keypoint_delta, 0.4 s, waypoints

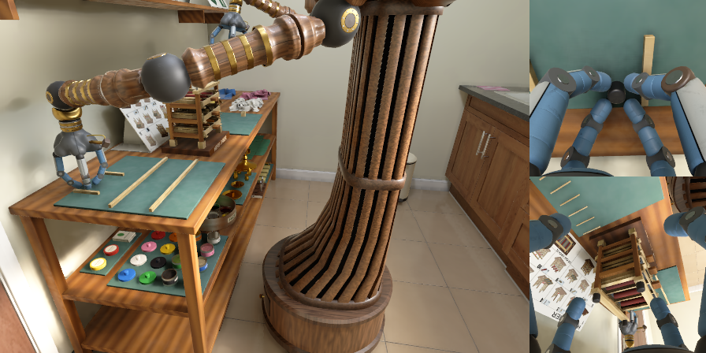R -171 124 1630, -14 97 -22, 18 -19 -97, 140, tips 0 -80 179, 79 0 179, 0 79 179, -79 0 179. L -590 470 918, 0 100 0, 55 0 -84, 29, tips 0 24 179, 24 0 179, 0 -24 179, -24 0 179. Base. Camera 1302, 0 44 90, 100 0 0

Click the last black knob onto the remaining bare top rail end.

R500500500499501504501499495t500500500i500500500m500500500r500500500 L501502500495500507505500491t500495500i495500500m500506499r505500500 B500500500
